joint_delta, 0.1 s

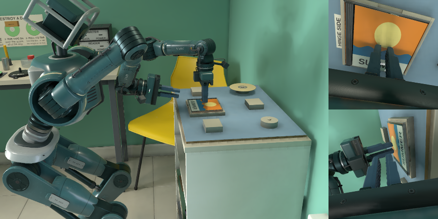R joints 127 5 -122 131 -142 95 45, 454 -23 94, 98 -1 -22, -22 0 -98, 11. L joints 102 -1 -91 45 -80 97 -133, 569 0 56, -1 0 -100, 0 -100 0, 10. Torso joints 164. Base. Camera 372 -1278 537, 2 93 -38, 100 -4 -4

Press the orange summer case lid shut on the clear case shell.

R511513512507517491487500 L489500496506494485504500 B500500500
